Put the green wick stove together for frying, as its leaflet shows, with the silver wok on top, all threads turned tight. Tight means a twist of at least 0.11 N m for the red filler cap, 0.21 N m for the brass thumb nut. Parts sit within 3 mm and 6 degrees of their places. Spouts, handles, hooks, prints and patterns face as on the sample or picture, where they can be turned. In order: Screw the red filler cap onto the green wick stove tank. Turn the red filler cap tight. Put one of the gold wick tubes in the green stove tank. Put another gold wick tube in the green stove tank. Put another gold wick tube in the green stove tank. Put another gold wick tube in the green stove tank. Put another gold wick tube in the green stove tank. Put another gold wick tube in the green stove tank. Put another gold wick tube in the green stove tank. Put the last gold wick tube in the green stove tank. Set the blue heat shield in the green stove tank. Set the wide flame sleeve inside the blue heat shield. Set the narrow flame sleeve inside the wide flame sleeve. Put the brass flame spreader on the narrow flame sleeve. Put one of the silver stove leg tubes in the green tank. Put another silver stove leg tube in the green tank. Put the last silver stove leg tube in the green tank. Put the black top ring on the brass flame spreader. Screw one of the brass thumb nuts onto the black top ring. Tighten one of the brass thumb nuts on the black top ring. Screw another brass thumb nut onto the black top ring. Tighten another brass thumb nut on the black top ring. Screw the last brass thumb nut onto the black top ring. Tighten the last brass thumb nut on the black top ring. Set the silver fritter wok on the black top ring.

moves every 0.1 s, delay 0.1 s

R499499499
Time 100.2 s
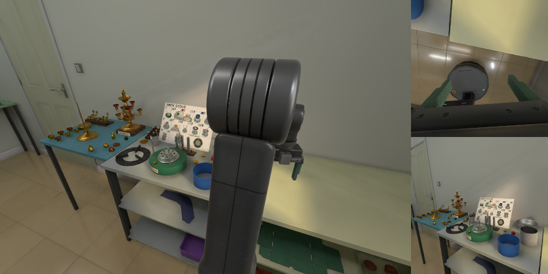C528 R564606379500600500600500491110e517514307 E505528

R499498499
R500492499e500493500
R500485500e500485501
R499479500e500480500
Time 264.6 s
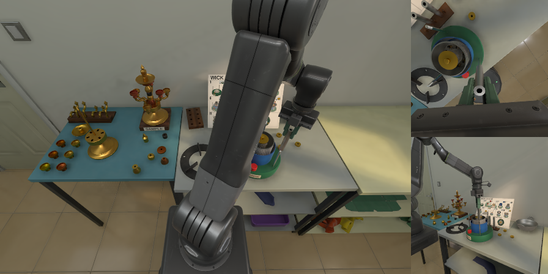C548 R580628369500600500580500440018e525511321 E500548

hold
R499510500
R499521500
R499530500
R499535499
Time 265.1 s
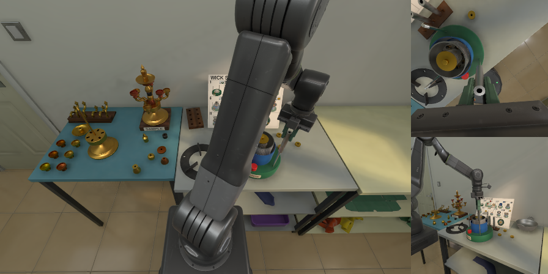C548 R580633370500600500580500440018e527512324 E500548

R499538499
R499537499
R499535499
R499532499
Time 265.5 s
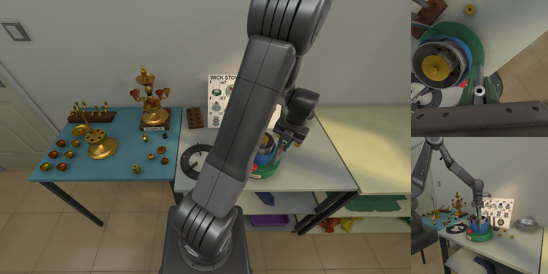C548 R580649369500600500580500440018e534518333 E500548

R499524499
R499515499501500500510
R499506499
hold
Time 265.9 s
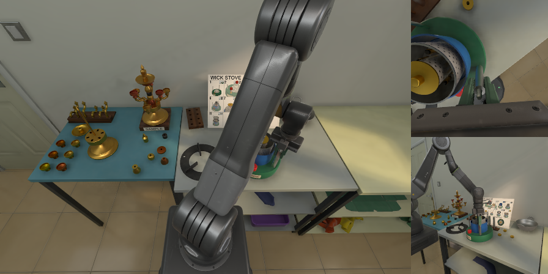C548 R580660369500600501580500440018e539524340 E500548

hold
hold
hold
hold
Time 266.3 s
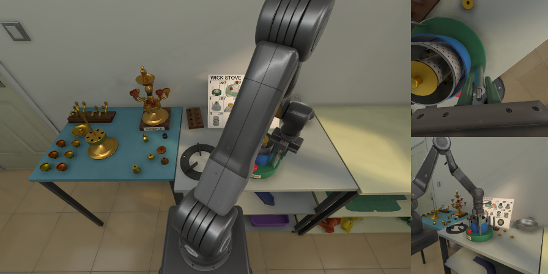C548 R580660369500600501580500440028e539524340 E500548

hold
R499497499
R499487499
R499476499
R499468499
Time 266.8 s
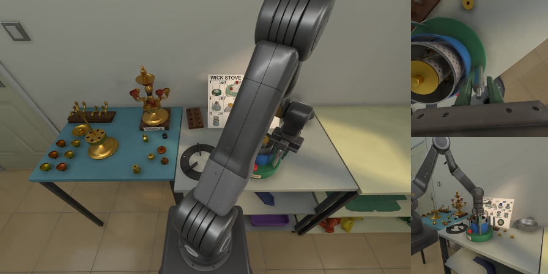C548 R580658369500600501580500440028e538523338 E500548

R498464502500500500508
R496468513
R493476526
R491486538
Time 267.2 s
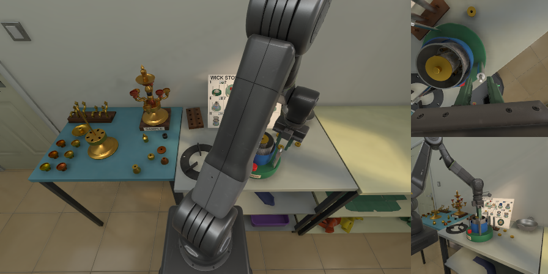C548 R580644372500600501580500440032e532517332 E500548

R490493546
R489498548
R489500548500499500500
R489501548
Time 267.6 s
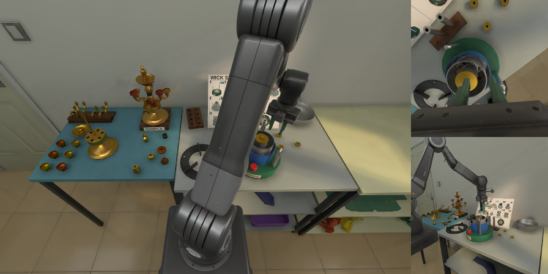C548 R576640390500600501580500440036e529520339 E500548

R488502548
R488506547
R489511545500500500500
R491519541
